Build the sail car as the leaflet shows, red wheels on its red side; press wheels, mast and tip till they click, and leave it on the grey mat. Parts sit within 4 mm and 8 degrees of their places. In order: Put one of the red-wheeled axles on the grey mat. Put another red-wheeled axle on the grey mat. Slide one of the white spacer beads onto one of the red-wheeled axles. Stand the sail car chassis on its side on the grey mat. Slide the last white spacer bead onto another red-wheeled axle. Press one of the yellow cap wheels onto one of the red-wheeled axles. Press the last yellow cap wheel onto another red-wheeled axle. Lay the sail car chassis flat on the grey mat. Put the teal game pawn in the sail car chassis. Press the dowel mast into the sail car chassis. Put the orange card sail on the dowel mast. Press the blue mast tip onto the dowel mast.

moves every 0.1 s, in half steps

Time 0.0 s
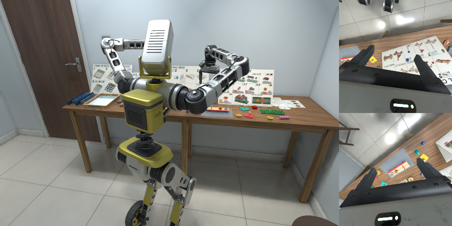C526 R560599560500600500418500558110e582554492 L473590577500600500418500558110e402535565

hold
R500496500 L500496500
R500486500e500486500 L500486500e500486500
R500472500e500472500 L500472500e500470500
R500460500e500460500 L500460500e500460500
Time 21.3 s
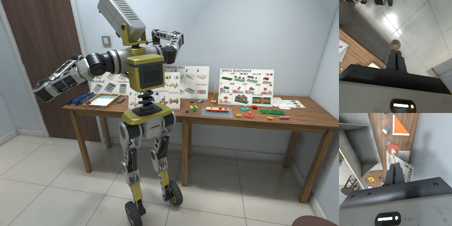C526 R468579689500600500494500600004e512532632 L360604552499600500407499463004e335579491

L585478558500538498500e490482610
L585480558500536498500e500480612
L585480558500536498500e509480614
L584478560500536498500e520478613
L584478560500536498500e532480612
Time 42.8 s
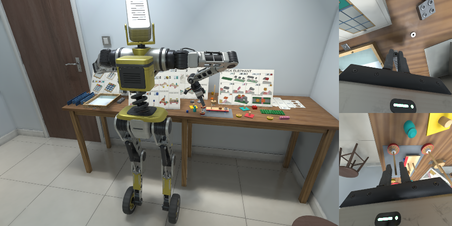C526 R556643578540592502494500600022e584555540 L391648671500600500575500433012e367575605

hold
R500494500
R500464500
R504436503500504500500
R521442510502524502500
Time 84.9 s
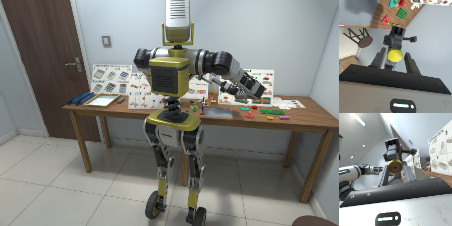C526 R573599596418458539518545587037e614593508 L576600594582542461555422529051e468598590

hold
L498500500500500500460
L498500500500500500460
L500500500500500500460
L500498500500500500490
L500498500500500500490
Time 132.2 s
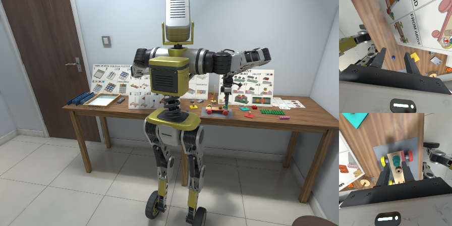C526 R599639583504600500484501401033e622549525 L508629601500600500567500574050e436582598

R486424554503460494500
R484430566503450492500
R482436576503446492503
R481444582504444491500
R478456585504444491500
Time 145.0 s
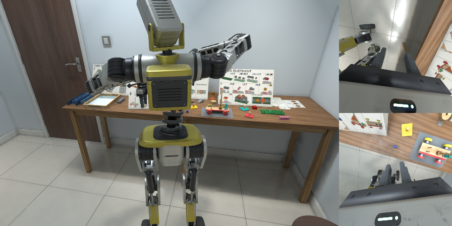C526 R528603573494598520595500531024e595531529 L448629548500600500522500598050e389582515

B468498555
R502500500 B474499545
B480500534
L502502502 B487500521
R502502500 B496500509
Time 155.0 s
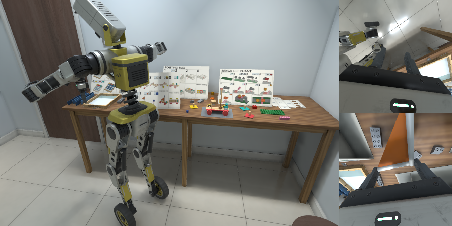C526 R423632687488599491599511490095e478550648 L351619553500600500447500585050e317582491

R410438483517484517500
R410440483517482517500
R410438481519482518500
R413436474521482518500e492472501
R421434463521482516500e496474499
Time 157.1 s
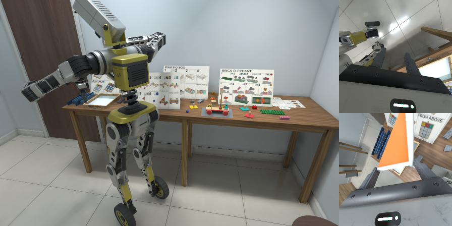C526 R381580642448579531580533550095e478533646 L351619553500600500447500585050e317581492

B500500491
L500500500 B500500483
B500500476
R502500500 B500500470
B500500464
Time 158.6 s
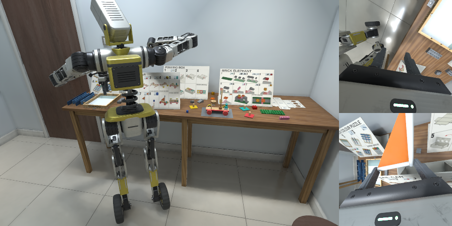C526 R452580651473579555594533499095e534533604 L379619592500600500501500600050e316581555

B500500418
B500500417
B500500416
B500500416
B500500416
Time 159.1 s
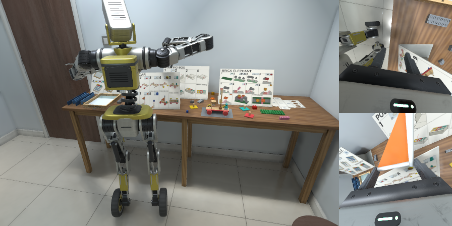C526 R490580638492579560589533469095e553533567 L402619605500600500532500595050e331581590

B500500418
B500500419
B500500421
B500500424
B500500428
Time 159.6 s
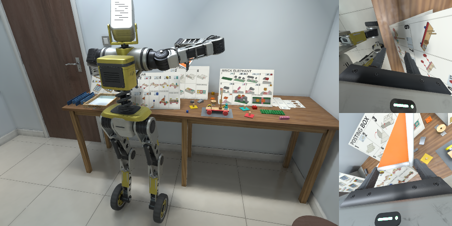C526 R521580615510579560576533444095e560533529 L427619610500600500559500581050e355581617

B500500432
B500500436
B500500440
B500500445
B500500451
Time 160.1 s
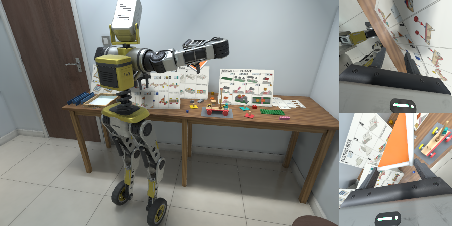C526 R539580592523579556561533428095e557533498 L446619609500600500576500565050e379581632

B500500456
B500500462
R500500502 B500500469
B500500476
L498500502 B500500482
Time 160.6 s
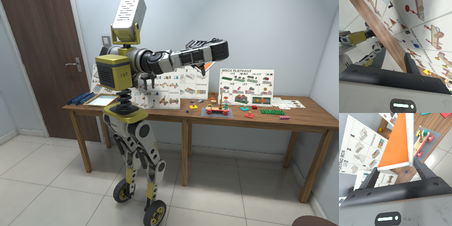C526 R546580578530579553552533421095e552533481 L456619606500600500583500555050e393581638

R500500502 B500500489
hold
hold
hold
hold
hold
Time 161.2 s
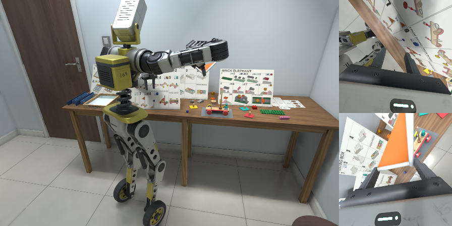C526 R547580577531579552551533420095e551533479 L457619606500600500584500554050e395581639

Re504518501
Re508536501
Re508540501
Re506536503
Re505538505
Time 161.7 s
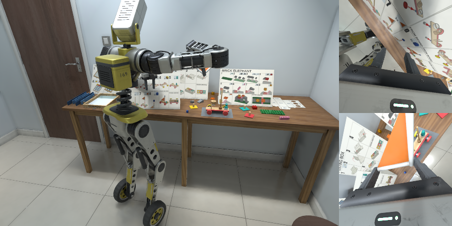C526 R547580577531579552551533420095e552541480 L457619606500600500584500554050e395581639

Re505540505
Re503536507
Re503536507 Le504508501
Re502538509 Le502504498
Re500538510
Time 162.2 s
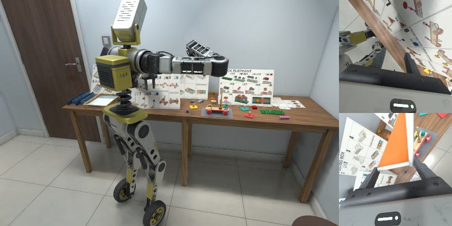C526 R547580577531579552551533420095e553551482 L457619606500600500584500554050e395581639

Re500542512
Re498544512
Re497548516
Re494550519
Re494552523
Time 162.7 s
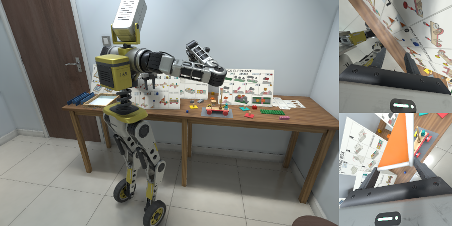C526 R547580577531580552551533420095e553564485 L457619606500600500584500554050e395581639

Re491554525
Re486560530
Re484558532
R500500502e481558537
Re476562544
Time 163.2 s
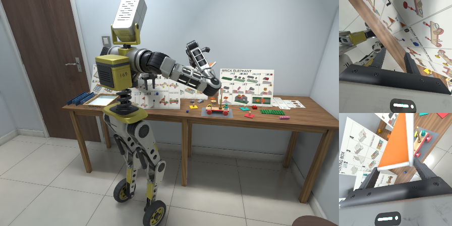C526 R547580577531579552551533420095e549579493 L457619606500600500584500554050e395581639

R500500500e472558544
Re481536527
hold
hold
R527502489511486486500e498496435
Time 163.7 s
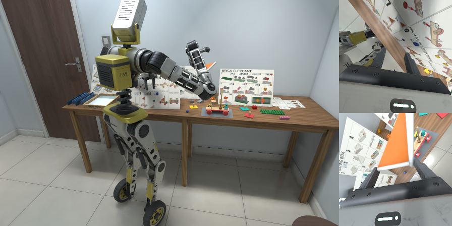C526 R547580577531578554552533422095e545587499 L457619606500600500584500554050e395581639

R555502480522470471500e487494373
R568502474525462466500e471496360
R569498480527460462500e456500376
R569496492530460459500e452508408
R568496507531462455500
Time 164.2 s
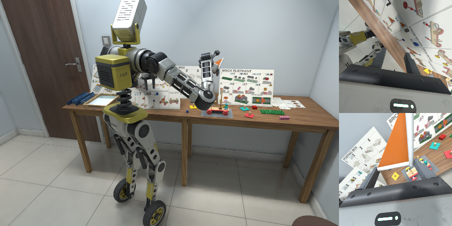C526 R566580573529551581585525454095e537587468 L457619606500600500584500554050e395581639

R566500529531464453500
R562508550531468453500
R548542550528478460500
R530578536519486473500
R513598519509492485500
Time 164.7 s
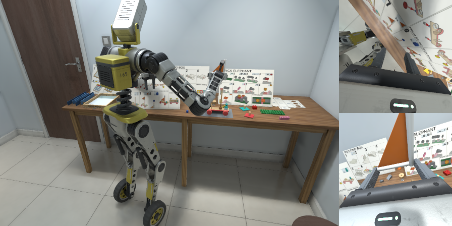C526 R578592583521521595598502478095e531595470 L457619606500600500584500554050e395581639

R502600509503496492500
R499580504
R498556502
R500528500
hold
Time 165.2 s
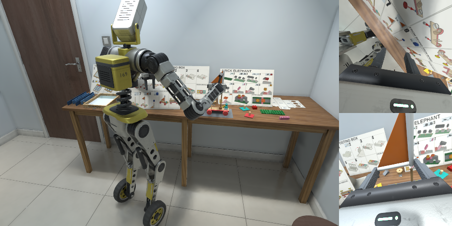C526 R578608583520520596598500479095e525603472 L457619606500600500584500554050e395581639

hold
hold
hold
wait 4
R502512502504498501500
R503524505506498499500
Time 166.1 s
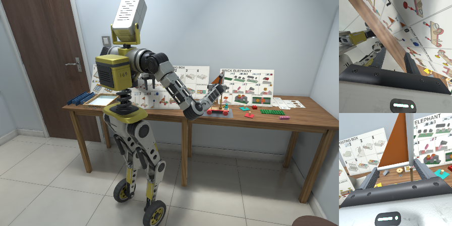C526 R579609584519519596598501480095e524604473 L457619606500600500584500554050e395581639

R501524504
R500518502
R500518500
R500522500
R500536500
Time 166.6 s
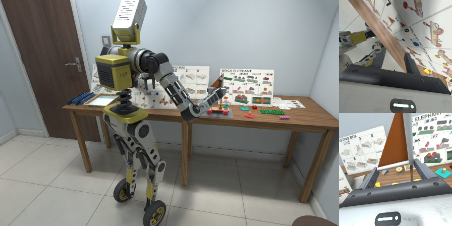C526 R579615584520517597598500480096e521607476 L457619606500600500584500554050e395581639

R500554500
R500564500500500500496
R500564500
R500564500500500500497
R500548500
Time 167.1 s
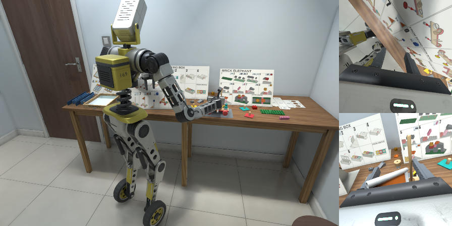C526 R579632584520517597598500480089e515613483 L457619606500600500584500554050e395581639

R500522500500500500497
hold
R500498500500500500497
R500500500
R500502500500500500497
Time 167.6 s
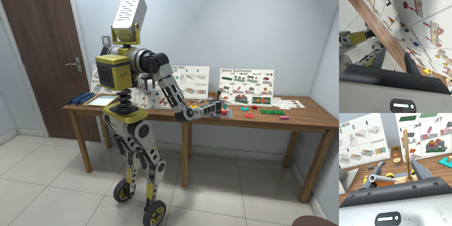C526 R579633584519517597598500480080e514614484 L457619606500600500584500554050e395581639

hold
R500498500500500500497
hold
R500500500500500500497
hold
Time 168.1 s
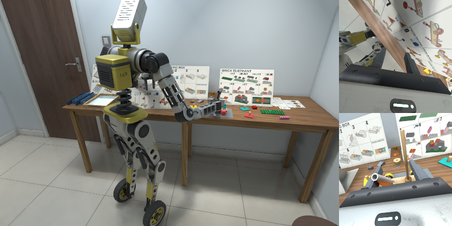C526 R579633584519517597598500480074e514614484 L457619606500600500584500554050e395581639

R500500500500500500497
hold
R500500500500500500497
hold
R500500500500500500497
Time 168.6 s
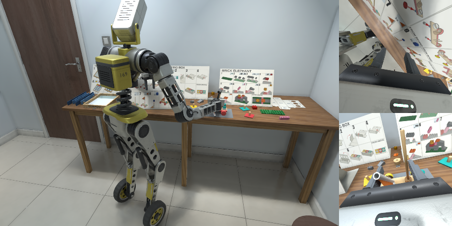C526 R579633584519517597598500480065e514614484 L457619606500600500584500554050e395581639

hold
R500500500500500500497
hold
R500500500500500500497
hold
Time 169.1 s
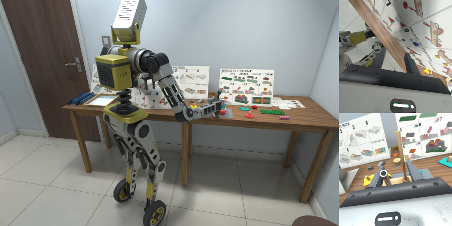C526 R579633584519517597598500480059e514614484 L457619606500600500584500554050e395581639

R500500500500500500497
hold
R500500500500500500497
hold
R500500500500500500497
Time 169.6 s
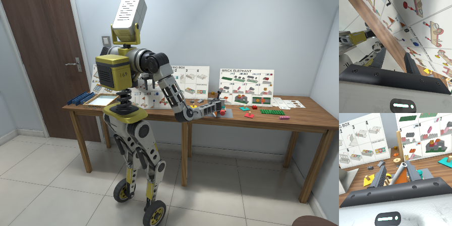C526 R579633584519517597598500480050e514614484 L457619606500600500584500554050e395581639

hold
R500500500500500500497
hold
R500500500500500500497
hold
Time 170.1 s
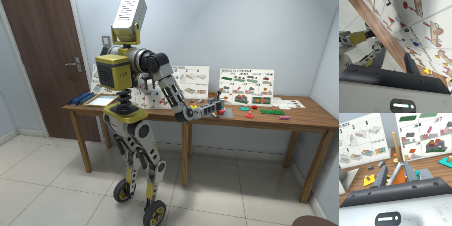C526 R579633584519517597598500480044e514614484 L457619606500600500584500554050e395581639

R500500500500500500497
hold
R500500500500500500497
hold
R500500500500500500497
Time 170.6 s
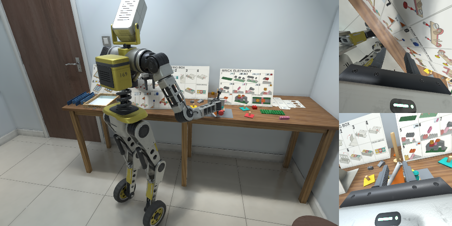C526 R579633584519517597598500480035e514614484 L457619606500600500584500554050e395581639

hold
R500500500500500500497
hold
R500500500500500500497
hold
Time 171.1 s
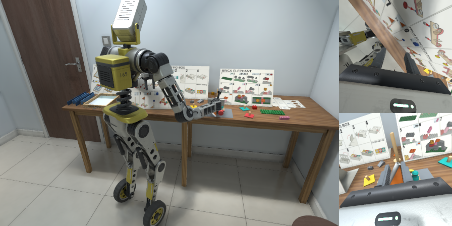C526 R579633584519517597598500480029e514614484 L457619606500600500584500554050e395581639

R500500500500500500497
hold
hold
hold
R496500497503502494500
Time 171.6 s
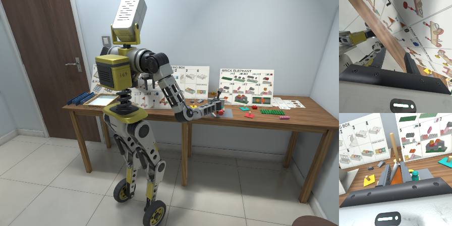C526 R579633584520516597598500480027e514614484 L457619606500600500584500554050e395581639

R493496495506504491500
R491494492506504489500
R493494493506504491500
R497492495503502494500
R498490498501500496500
